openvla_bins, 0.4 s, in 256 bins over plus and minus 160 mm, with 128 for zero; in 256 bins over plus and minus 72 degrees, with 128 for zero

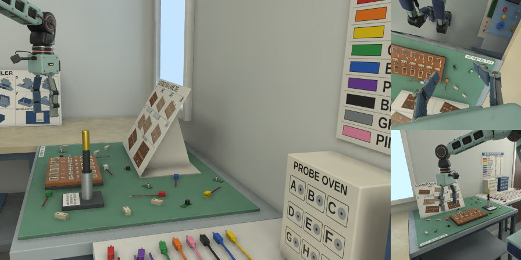R -494 -64 1237, -3 98 19, -75 -15 65, 101. Base. Camera 374, 3 -98 -20

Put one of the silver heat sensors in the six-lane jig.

131 164 189 131 63 114 58 128 128 128
